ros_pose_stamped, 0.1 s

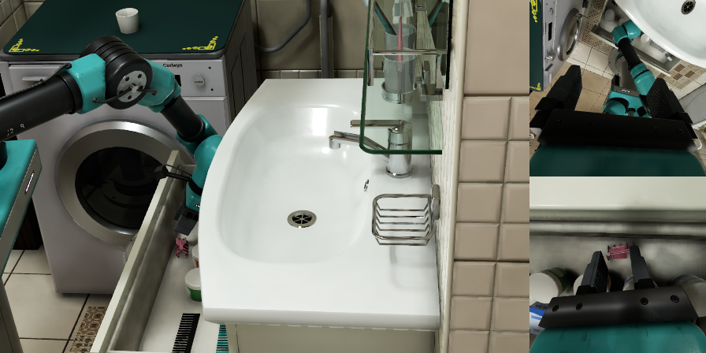R 438 254 84, -52 -2 -85, -5 100 0, 34. L 561 343 726, 0 0 -100, 17 -99 0, 94. Camera 677 -1417 1249, -2 85 -53, 100 -2 -7
right_pose: {position: {x: 0.4377, y: 0.2535, z: 0.0836}, orientation: {x: 0.024, y: -0.962, z: 0.005, w: 0.272}}
right_gripper: {position: 0.0340}
left_pose: {position: {x: 0.5613, y: 0.3429, z: 0.7257}, orientation: {x: 0.996, y: 0.085, z: -0.002, w: 0.000}}
left_gripper: {position: 0.0940}

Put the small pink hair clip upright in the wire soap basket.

right_pose: {position: {x: 0.4396, y: 0.2546, z: 0.0747}, orientation: {x: 0.022, y: -0.965, z: 0.014, w: 0.262}}
